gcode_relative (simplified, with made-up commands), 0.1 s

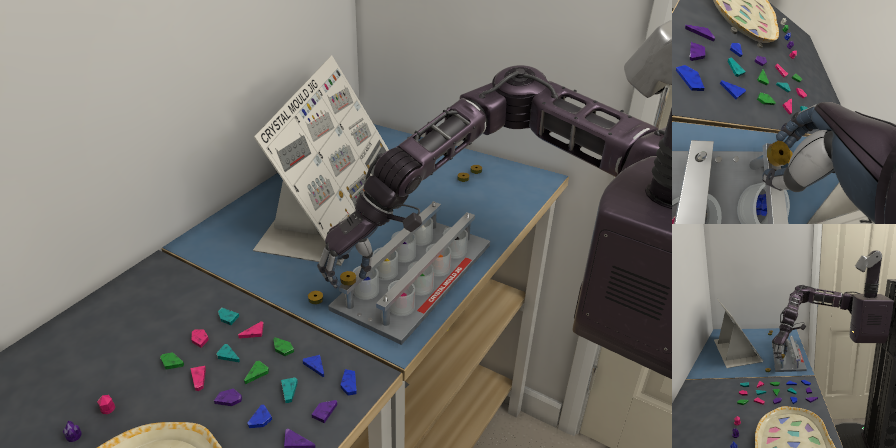R 479 124 79, 0 0 -100, 50 86 0, 36, tips 13 15 105, 20 64 105, 5 64 105, -9 34 55, -18 33 50. Base. Camera -94 720 759, 58 -58 -57, -73 -68 -6

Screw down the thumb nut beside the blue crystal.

G91 G1 X6.7 Y1.1 Z0.0 A0.0 B0.0 C0.0 S36.1
